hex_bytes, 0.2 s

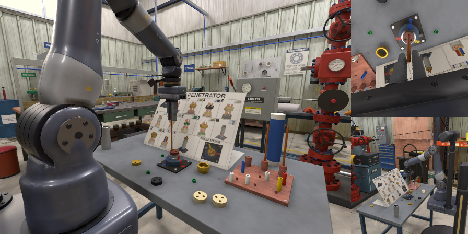R -14 117 633, 0 100 0, -73 0 69, 12. Base. Camera 319, 0 18 98, 100 1 0

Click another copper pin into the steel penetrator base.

807804716800800800E50800800800
